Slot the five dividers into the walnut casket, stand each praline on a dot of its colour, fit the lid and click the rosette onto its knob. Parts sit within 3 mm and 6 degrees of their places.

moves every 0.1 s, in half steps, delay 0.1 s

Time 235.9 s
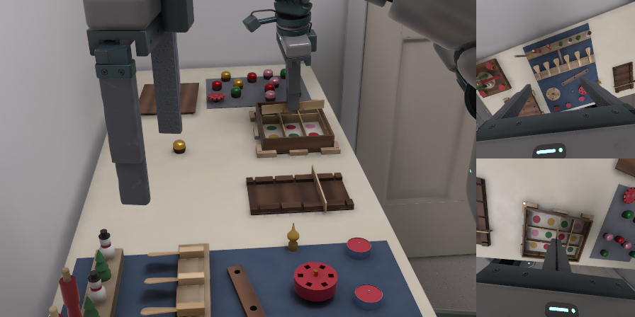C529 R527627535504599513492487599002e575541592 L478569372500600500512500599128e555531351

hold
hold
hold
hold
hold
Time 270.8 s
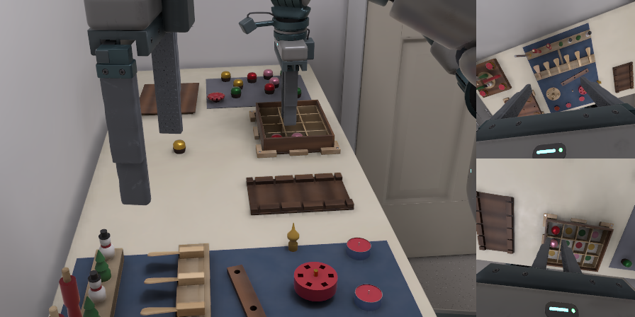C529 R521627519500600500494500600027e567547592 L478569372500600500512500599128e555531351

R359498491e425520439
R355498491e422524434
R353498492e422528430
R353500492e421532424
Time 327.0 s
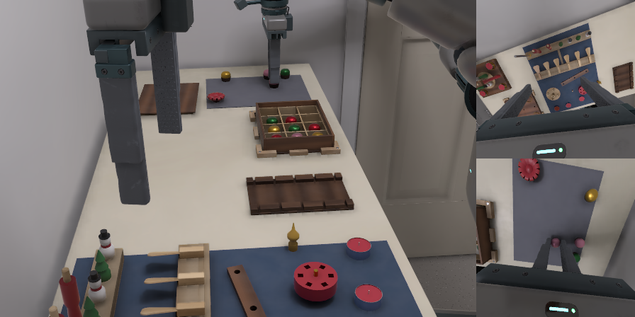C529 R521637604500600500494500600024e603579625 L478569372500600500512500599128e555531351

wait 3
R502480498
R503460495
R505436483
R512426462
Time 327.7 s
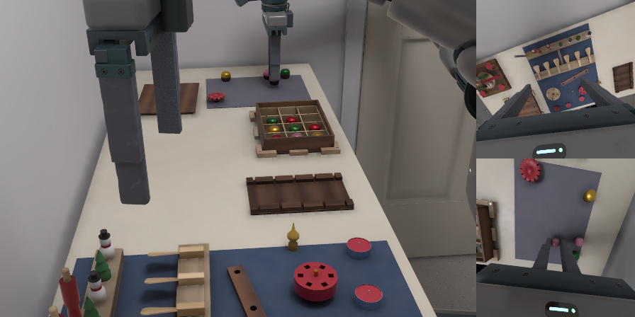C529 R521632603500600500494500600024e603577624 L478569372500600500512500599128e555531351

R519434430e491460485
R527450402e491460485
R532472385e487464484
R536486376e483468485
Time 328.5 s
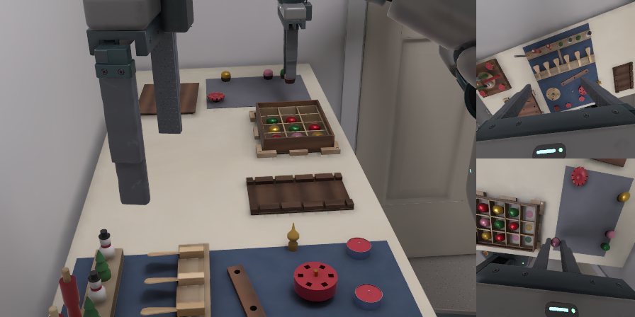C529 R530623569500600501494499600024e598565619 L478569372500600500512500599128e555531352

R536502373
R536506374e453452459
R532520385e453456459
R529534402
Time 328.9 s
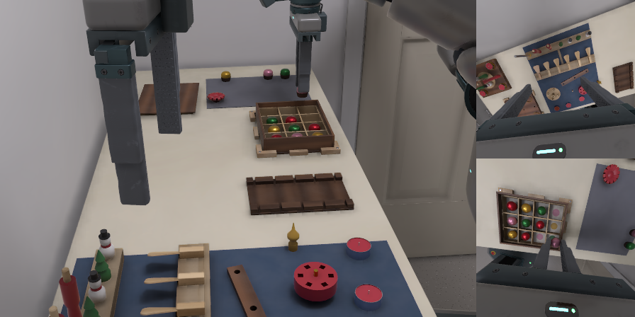C529 R535624549500600501494499600024e591557613 L478569372500600500512500599128e555531352

R520550434
R511556466
R504550489
R502538498
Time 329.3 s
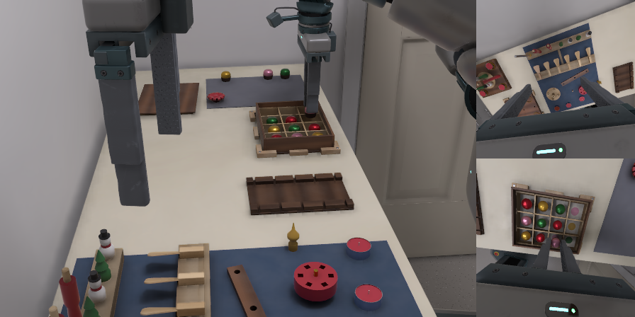C529 R537631541500600501494499600024e587556610 L478569372500600500512500599128e555531352

R502522500
hold
hold
hold
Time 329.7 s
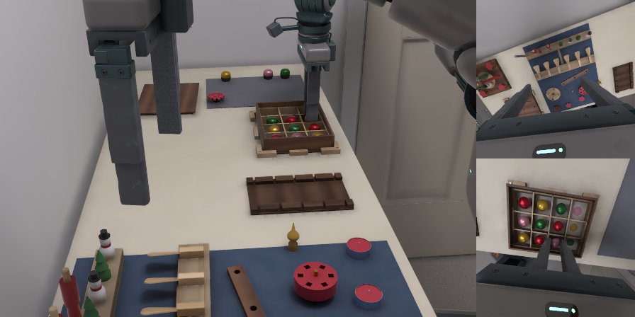C529 R538636541500600500494500600024e585558611 L478569372500600500512500599128e555531352

hold
hold
hold
R502498500500500500503
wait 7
R500500502
hold
hold
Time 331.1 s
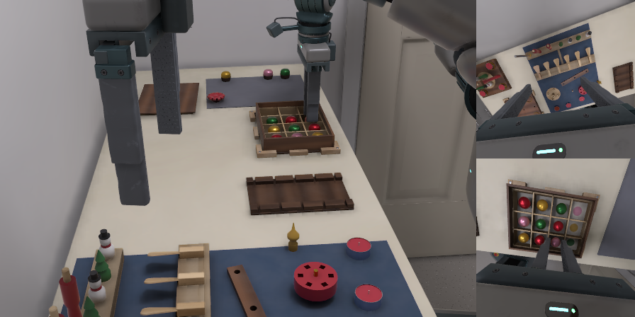C529 R537635541500600500494500600027e585558611 L478569372500600500512500599128e555531352

hold
hold
R502488500
R502474500
R502456500
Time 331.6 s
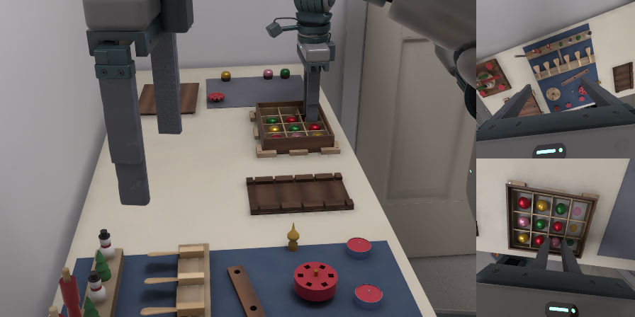C529 R537635541500600500494500600027e586558611 L478569372500600500512500599128e555531352

R503448506
R498454539e531498513
R495468578e550524534
R489484619e565550550
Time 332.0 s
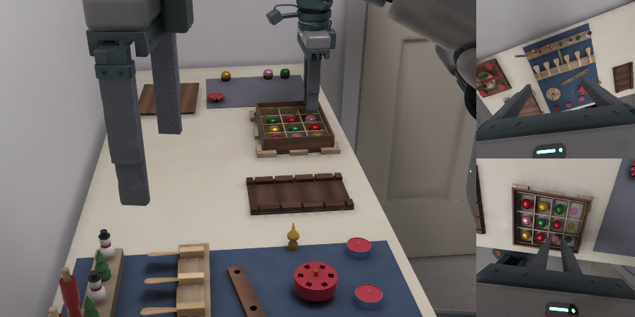C529 R537628544500600500494500600027e590558612 L478569372500600500512500599128e555531351

R487494644500500502505e572566555
R487498654
R487498656
R487500658
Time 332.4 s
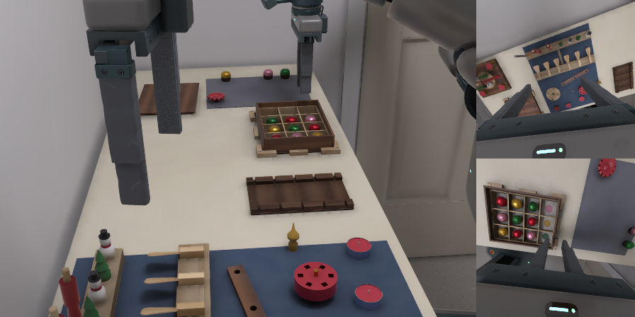C529 R535626567500600499494501600032e602569621 L478569372500600500512500599128e555531352

R485500658e545552527
R485500658e538542520
R485498658
R487502654
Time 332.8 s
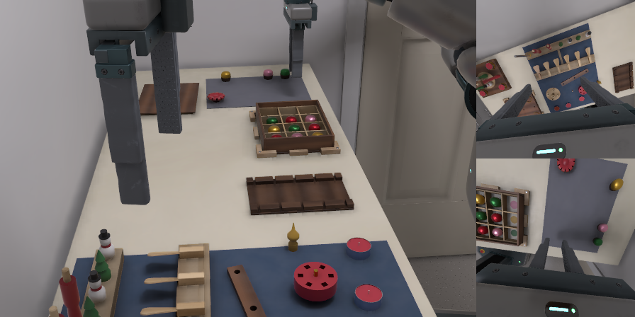C529 R532626592500600499494501600032e610578626 L478569372500600500512500599128e555531351

R488508648
R490522621
R493532590
R496534551
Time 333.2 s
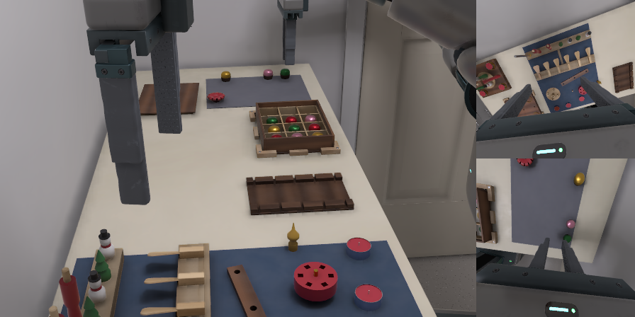C529 R530628613500600499494501600032e612582627 L478569372500600500512500599128e555531351

R498526523
R499516506
R500506500502500500500e500492498
hold
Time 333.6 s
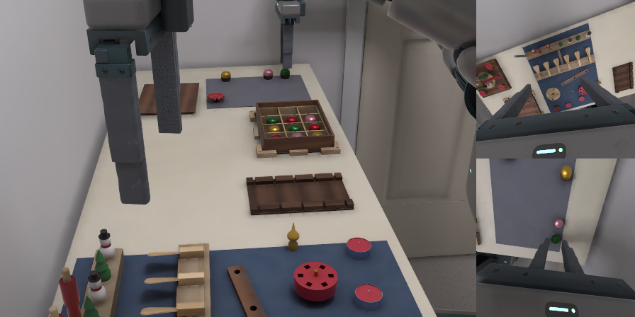C529 R530633620500600500494500600032e613585628 L478569372500600500512500599128e555531351

hold
hold
hold
hold
hold
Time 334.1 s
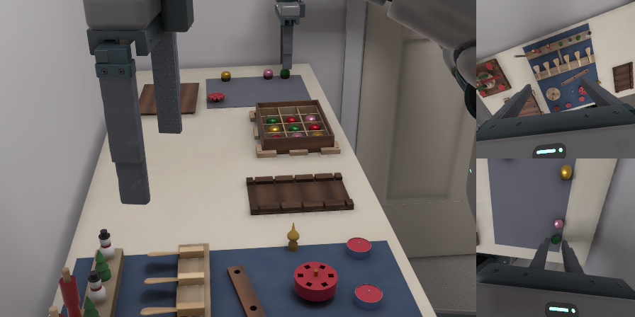C529 R530633620500600500494500600032e613584628 L478569372500600500512500599128e555531352

hold
R501496496
hold
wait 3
R498508498500500500494
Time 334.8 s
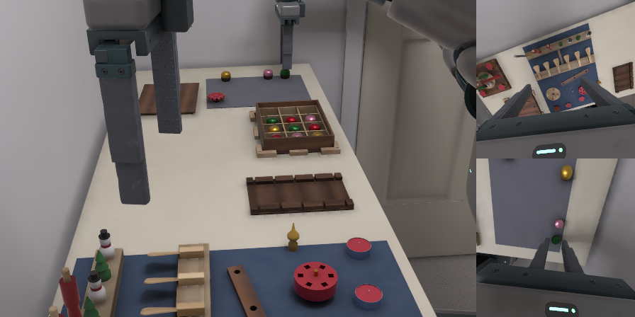C529 R530633620500600500494500600032e613584628 L478569372500600500512500599128e555531352

R496518499
R496522499
R500518498
R502510500
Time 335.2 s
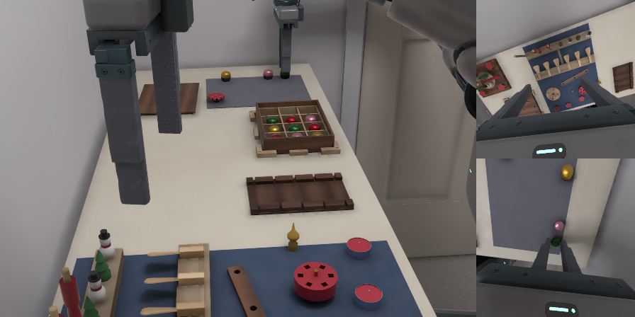C529 R529636620500600500494500600026e612585628 L478569372500600500512500599128e555531352

hold
hold
R502498498500500500497
hold
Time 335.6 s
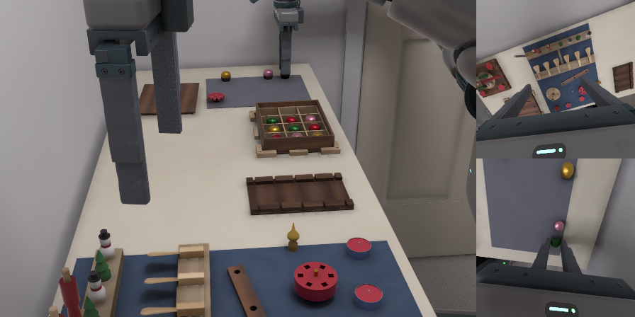C529 R529637620500600500494500600026e612585628 L478569372500600500512500599128e555531352

hold
hold
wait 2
R500480500
R501460496
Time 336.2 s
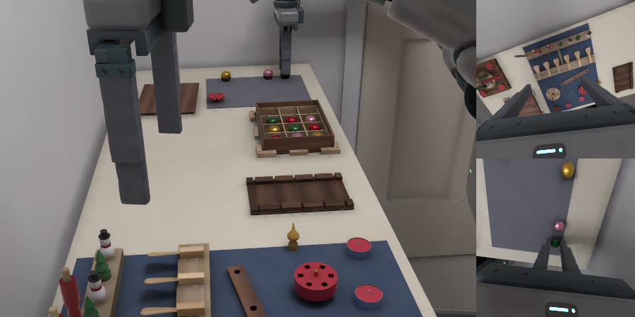C529 R529637620500600500494500600024e612585628 L478569372500600500512500599128e555531352

R503434479
R507422456
R511432421
R515450392e490464489
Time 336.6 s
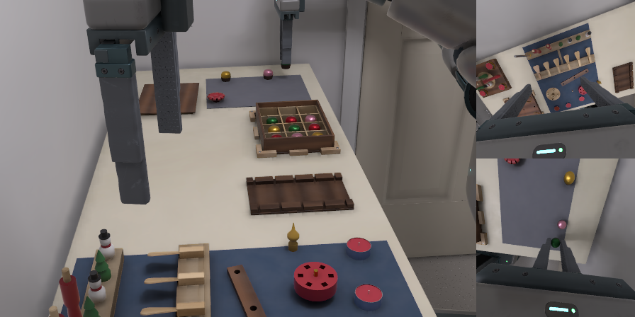C529 R529628616500600500494500600024e611582627 L478569372500600500512500599128e555531352

R517474371e484466488
R518488363e480464487
R520496361e473464484
R517498359e467460481
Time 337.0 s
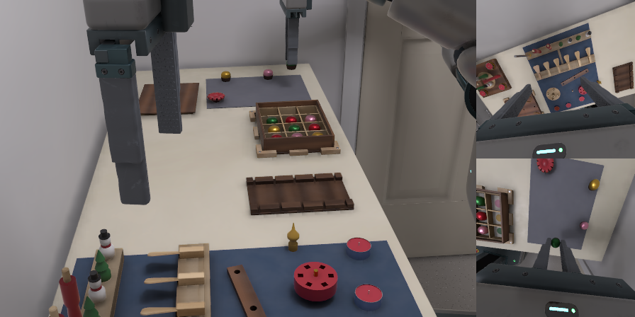C529 R532623596500600501494499600024e609577625 L478569372500600500512500599128e555531352

R519500359e460456476
R517500359e455452473
R519502359e450446468
R518506361e445446462
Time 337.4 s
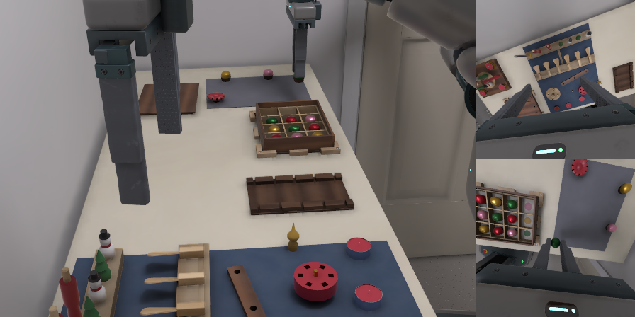C529 R534623573500600501494499600024e604570622 L478569372500600500512500599128e555531352

R516520376e446454464
R513536396e448468470
R509546434
R507548466
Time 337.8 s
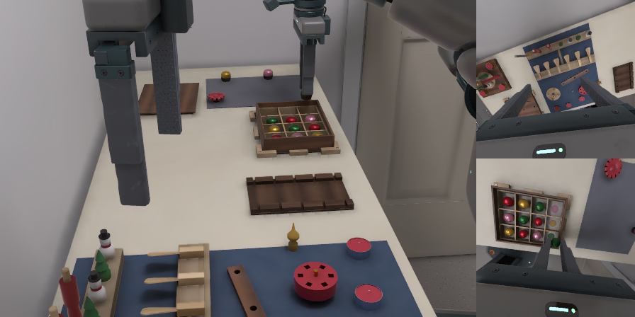C529 R536627554500600501494499600024e595561616 L478569372500600500512500599128e555531352

R502544489
R502536500
R500524502
R503516504
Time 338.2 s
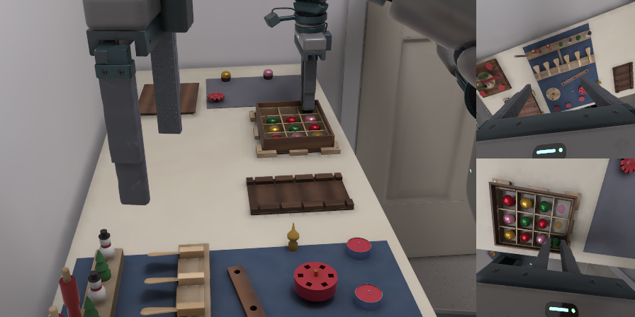C529 R537634551500600500494500600024e592563616 L478569372500600500512500599128e555531351

hold
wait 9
R502500502
hold
hold
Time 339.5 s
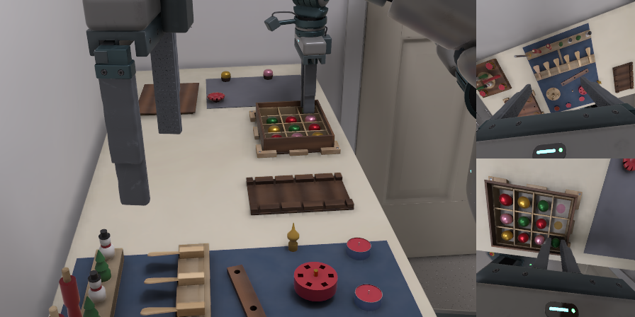C529 R537635552500600500494500600024e592564616 L478569372500600500512500599128e555531351

hold
hold
R500498500500500500503
hold
hold
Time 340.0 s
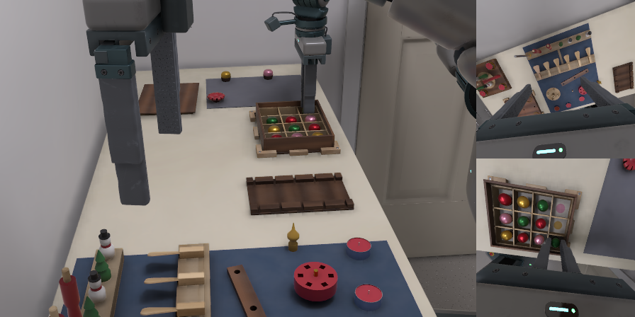C529 R537636552500600500494500600027e592564616 L478569372500600500512500599128e555531351

hold
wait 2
R502486498
R503474495
R503456493
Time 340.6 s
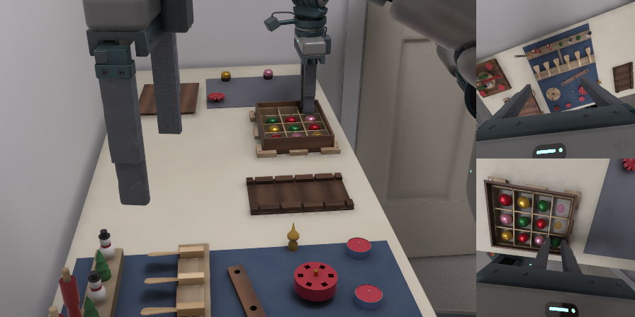C529 R537635552500600500494500600027e592564616 L478569372500600500512500599128e555531351

R500448498
R478454528e508488497
R454470564e509504505
R429484601
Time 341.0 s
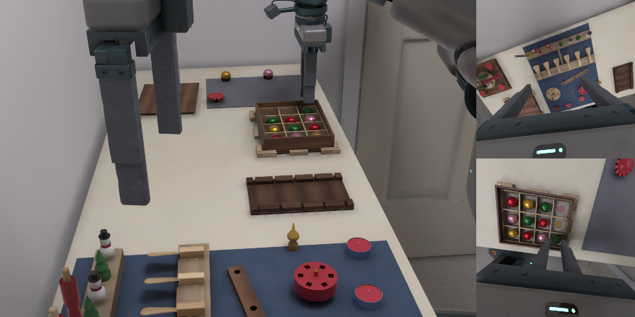C529 R535627553500600500494500600027e594562616 L478569372500600500512500599128e555531351

R415494621500502500505
R410498630
R408500633e482520503
R408498633502500502500e475514496
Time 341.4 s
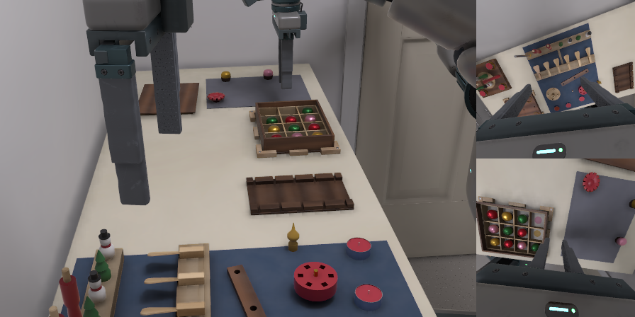C529 R523626570501600499495501600032e593566617 L478569372500600500512500599128e555531351

R407498635e466508489
R407498635e455508485
R407500635e444506479
R408504631e435506474
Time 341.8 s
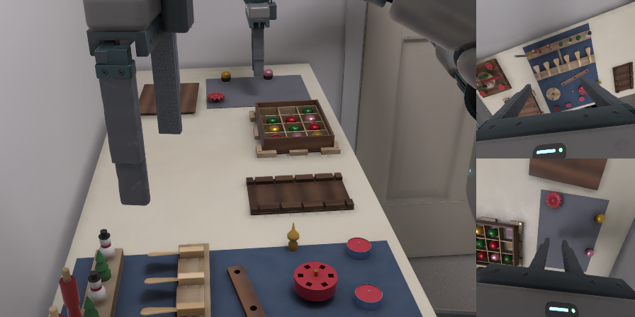C529 R506626594501600499495501600032e587568616 L478569372500600500512500599128e555531352

R413510626e428510469
R428522603e432512471
R446532576e446520479
R469534544e466520489
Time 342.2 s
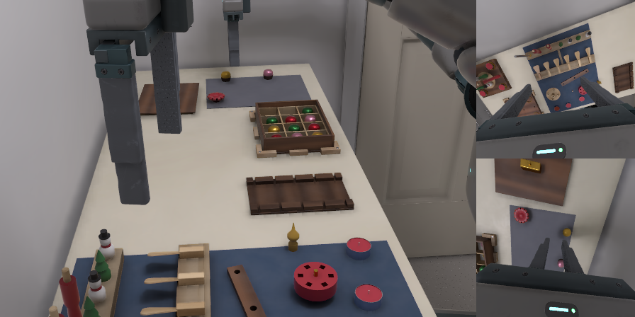C529 R494628612501600499495501600032e578569612 L478569372500600500512500599128e556531351

R485528521e483516497
hold
hold
R502500498
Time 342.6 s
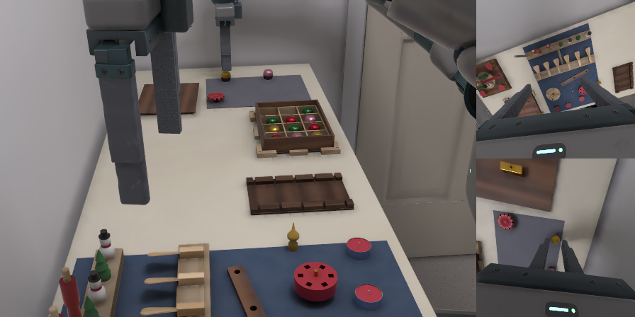C529 R490633618500600500495500600032e575571611 L478569372500600500512500599128e556531351

hold
hold
hold
hold
R500508498500500500495
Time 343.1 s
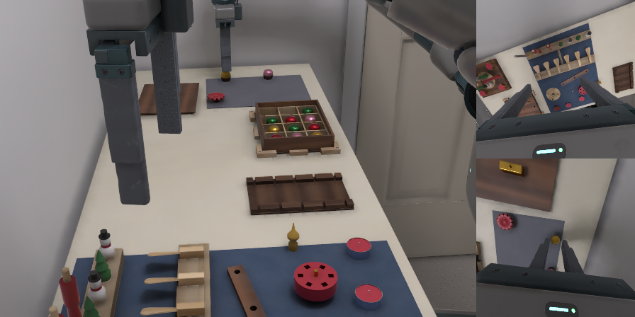C529 R490633618500600500495500600032e575571611 L478569372500600500512500599128e556531351

R498518498
R498524498
R498518498
R500510498
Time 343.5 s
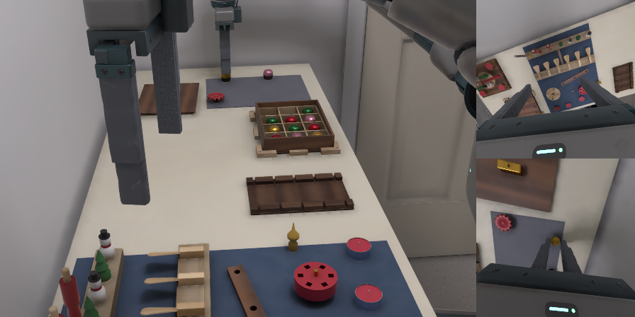C529 R489636618500600500495500600027e574573612 L478569372500600500512500599128e556531351

R502502500
hold
R502498500500500502497
hold
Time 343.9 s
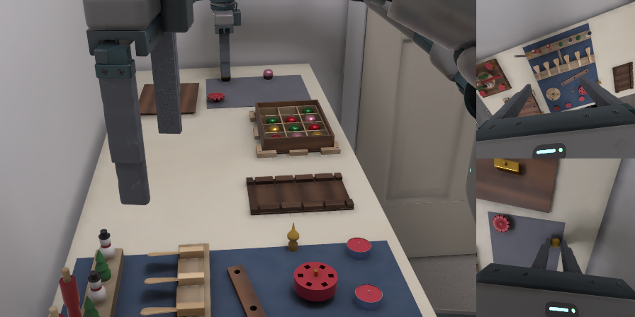C529 R489637618500600500495500600027e574573612 L478569372500600500512500599128e556531351

hold
hold
hold
hold
R502480500
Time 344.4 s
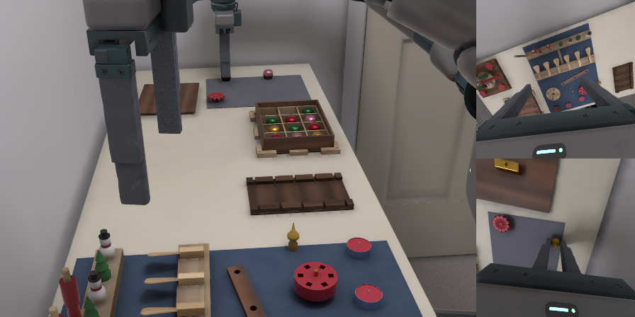C529 R489637618500600500495500600024e575573612 L478569372500600500512500599128e556531351

R503460495
R511436482
R522424464
R538432435e526464500
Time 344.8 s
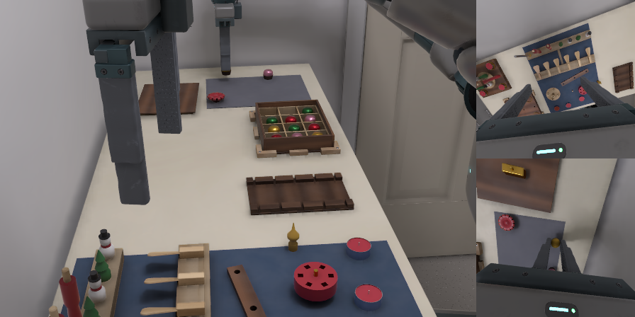C529 R490629615499600500495500600024e576570611 L478569372500600500512500599128e556531351

R552450410e537468506
R561472393e542476511
R566488386e539488514
R568496383e532490511
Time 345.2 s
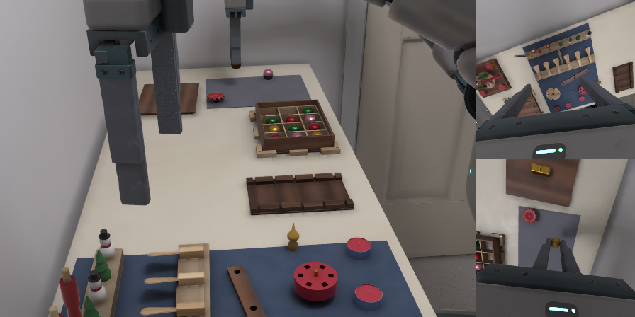C529 R497623602499600501495499600024e581566613 L478569372500600500512500599128e555531351

R568498383e526490508
R568498381e519488503
R568498381e512486498
R568500381e507482495
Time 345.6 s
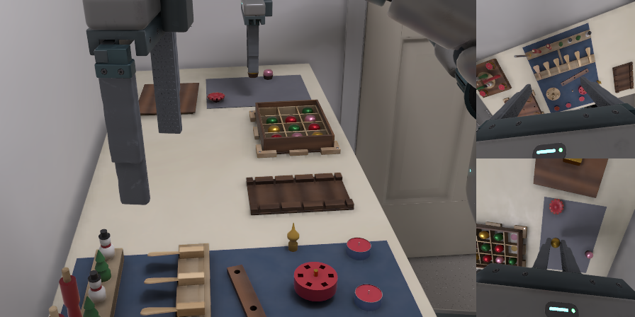C529 R508623583499600501495499600024e587564614 L478569372500600500512500599128e555531351

R568500381e500480490
R568502381e496476487
R566506384e489476484
R558522397e485482484
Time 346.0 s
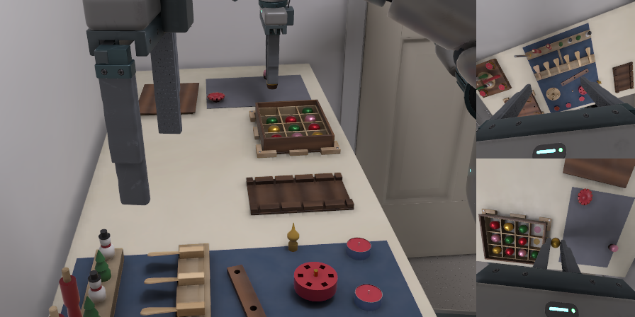C529 R519623564499600501495499600024e589561613 L478569372500600500512500599128e555531352

R549536415
R531546444
R517548471
R507542491
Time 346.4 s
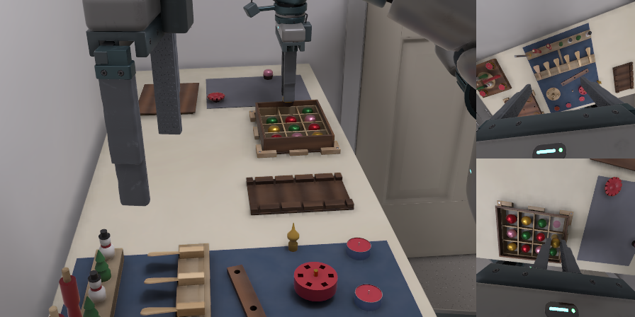C529 R526630551499600501495499600024e586559611 L478569372500600500512500599128e555531352

R502534502
R503524504
R501516504
hold
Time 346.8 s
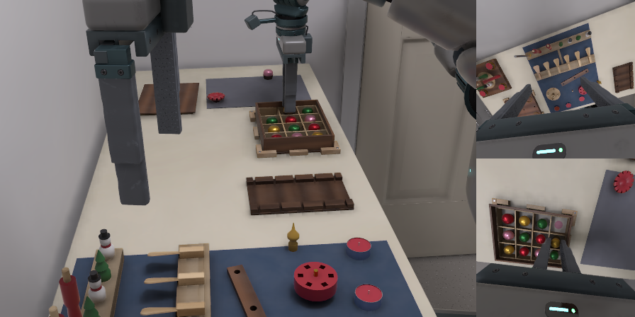C529 R526635551500600500495500600024e585562612 L478569372500600500512500599128e555531352

hold
hold
R502498500
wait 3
R502498500500500500503
hold
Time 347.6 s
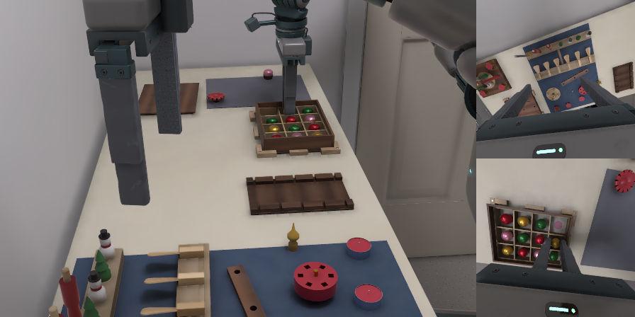C529 R526636551500600500495500600024e585562613 L478569372500600500512500599128e555531352

hold
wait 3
R502486498
R501474496
R501456494
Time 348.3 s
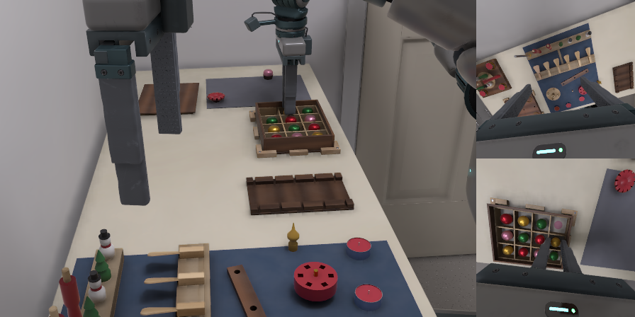C529 R526635551500600500495500600027e585562613 L478569372500600500512500599128e555531352

R502448500e507476491
R498454537e521492505
R493468580e538516524
R488486624e549542541
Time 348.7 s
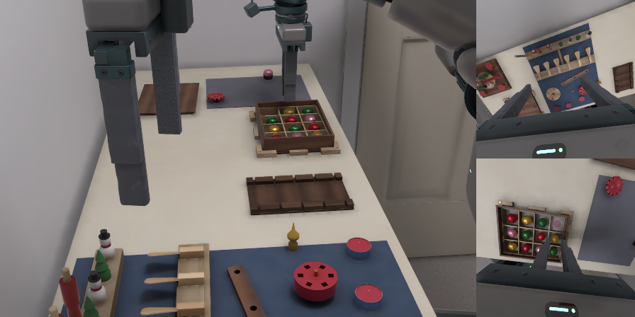C529 R526627555500600500495500600027e589560613 L478569372500600500512500599128e555531351

R484494649500500500505e554552544
R484498661e551552540
R483498665e544548533
R483498665e537542526
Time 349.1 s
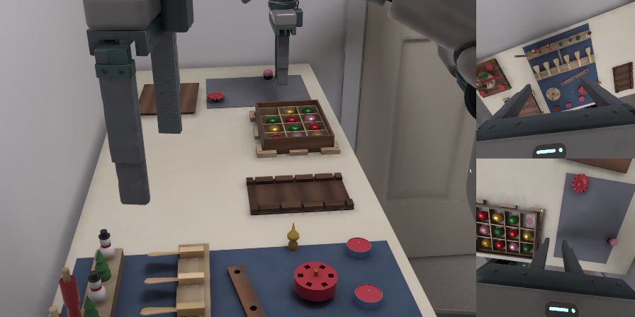C529 R523626577500600499495501600032e596567619 L478569372500600500512500599128e555531351

R483500665e528536520
R484504663e519530515
R485508655e510526511
R487522628e501522508
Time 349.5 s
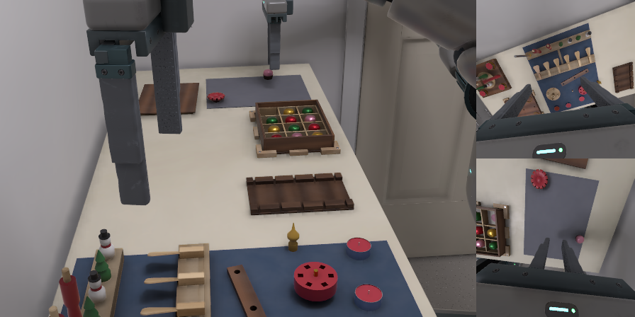C529 R520627607500600499495501600032e602574623 L478569372500600500512500599128e555531351

R491534595
R495534556
R498528525
hold
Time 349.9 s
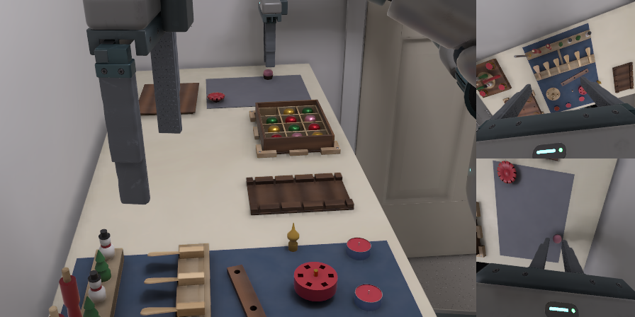C529 R518632619500600499495501600032e603578624 L478569372500600500512500599128e555531351

R500506500
hold
hold
hold
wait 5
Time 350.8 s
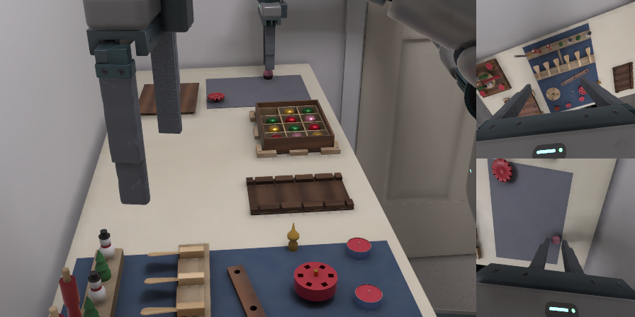C529 R518633619500600500495500600032e603578624 L478569372500600500512500599128e555531351

R502496498
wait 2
R500510498500500500495
R498520498
R498524498
R498518500
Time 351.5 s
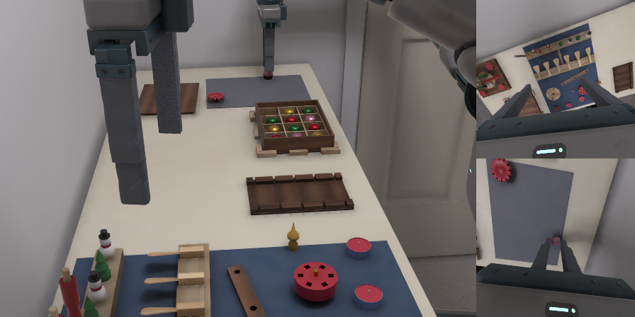C529 R518635619500600500495500600027e602579625 L478569372500600500512500599128e555531351

hold
hold
hold
R502498498500498500497
